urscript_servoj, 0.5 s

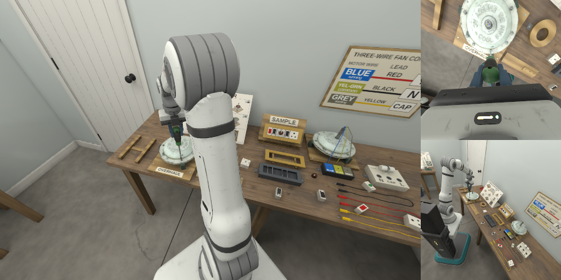R joints 11 16 105 0 58 6, 537 -95 228, 1 0 -100, -29 -96 0, 31. Torso joints 466. Base. Head -35 43. Camera -8 103 706, 60 -42 -68, -57 -82 0
servoj([0.1975, 0.2870, 1.8294, 0.0031, 1.0202, 0.0979])
rq_move(183)
set_torso([0.466])
set_base([0.000, 0.000, 0.0000])
set_head([-0.6073, 0.7443])

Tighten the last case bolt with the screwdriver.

servoj([0.1949, 0.2823, 1.8373, 0.0043, 1.0134, -1.1030])
rq_move(205)
set_base([0.000, 0.000, -0.0001])
